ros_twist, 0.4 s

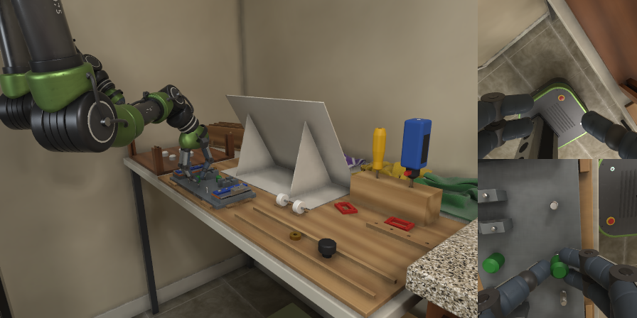R 449 49 59, 0 0 -100, -100 0 0, 8, tips 0 -14 145, 12 10 146, -12 12 146. L 326 423 159, 0 0 -100, 75 -66 0, 40, tips 0 29 129, 12 -28 131, -12 -28 131. Base. Camera 44 -775 366, 54 80 -28, 82 -57 -5

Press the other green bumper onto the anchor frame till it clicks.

right_twist: {linear: {x: 0.002, y: -0.005, z: -0.016}, angular: {x: 0.00, y: 0.05, z: 0.00}}
right_gripper: {position: 0.000}
right_thumb: {thumb_x: 0.000, thumb_y: 0.000, thumb_z: 0.000}
right_index: {index_x: 0.000, index_y: 0.000, index_z: 0.000}
right_middle: {middle_x: 0.000, middle_y: 0.000, middle_z: 0.000}
left_twist: {linear: {x: 0.000, y: 0.000, z: 0.000}, angular: {x: 0.00, y: 0.00, z: 0.00}}
left_gripper: {position: 0.040}
left_thumb: {thumb_x: 0.000, thumb_y: 0.000, thumb_z: 0.000}
left_index: {index_x: 0.000, index_y: 0.000, index_z: 0.000}
left_middle: {middle_x: 0.000, middle_y: 0.000, middle_z: 0.000}
cmd_vel: {linear: {x: 0.000, y: 0.000}, angular: {z: 0.000}}
